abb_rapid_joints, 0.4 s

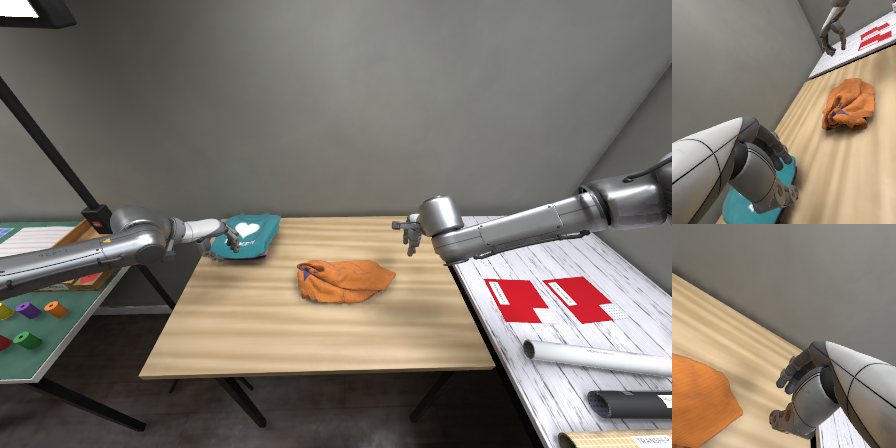R joints 86 63 -113 118 35 -57 110, 652 -239 150, 0 0 -100, 98 -18 0, 31, tips 15 27 134, 25 74 135, 6 74 135, -12 75 131. L joints 47 77 -62 113 74 -28 6, 636 304 154, 12 -12 -99, -71 68 -17, 29, tips 15 -28 135, 25 -73 136, 7 -74 136, -12 -74 131. Torso joints 749. Base. Camera 141 -2 677, 76 -2 -65, -3 -100 0
T_ROB_R: MoveAbsJ [86.4,63.4,-112.5,117.8,35.2,-56.7,109.7], vmax, fine, tool0;
T_ROB_R: g_MoveTo 31.0;
T_ROB_R: Set_thumb [14.7,26.9,134.3];
T_ROB_R: Set_index [24.6,74.0,135.3];
T_ROB_R: Set_middle [6.5,74.2,135.2];
T_ROB_R: Set_ring [-11.5,74.6,131.4];
T_ROB_L: MoveAbsJ [46.5,76.9,-62.2,113.3,73.6,-28.4,6.2], vmax, fine, tool0;
T_ROB_L: g_MoveTo 29.4;
T_ROB_L: Set_thumb [14.8,-28.0,134.6];
T_ROB_L: Set_index [25.0,-73.5,135.6];
T_ROB_L: Set_middle [6.6,-73.8,135.6];
T_ROB_L: Set_ring [-11.6,-74.3,131.4];
Set_torso [748.7];
Set_base [0.0,0.0,0.0];

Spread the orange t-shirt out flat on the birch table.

T_ROB_R: MoveAbsJ [85.6,65.5,-113.7,117.2,34.9,-56.8,111.9], vmax, fine, tool0;
T_ROB_R: g_MoveTo 30.2;
T_ROB_R: Set_thumb [14.6,27.2,134.3];
T_ROB_R: Set_index [24.6,73.3,135.3];
T_ROB_R: Set_middle [6.5,74.1,135.3];
T_ROB_R: Set_ring [-11.5,74.6,131.5];
T_ROB_L: MoveAbsJ [46.5,76.0,-62.2,114.2,71.8,-29.0,7.5], vmax, fine, tool0;
T_ROB_L: g_MoveTo 29.2;
T_ROB_L: Set_thumb [14.9,-27.8,134.6];
T_ROB_L: Set_index [25.0,-73.6,135.6];
T_ROB_L: Set_middle [6.5,-73.9,135.5];
T_ROB_L: Set_ring [-11.6,-74.4,131.4];
Set_base [-0.1,-0.1,0.0];
